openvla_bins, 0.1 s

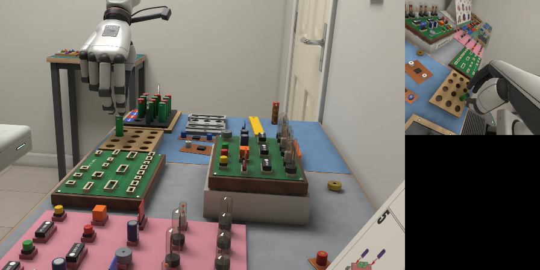R -196 -73 993, -3 95 31, -9 30 -95, 24, tips 21 44 176, 34 89 178, 8 89 178, -14 57 94, -30 56 84. Base. Camera 338, 4 -95 -31

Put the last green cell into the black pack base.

128 132 130 128 128 128 45 128 128 128 128 128 128 128 128 128 128 128 128 128 128 128 128 128 128
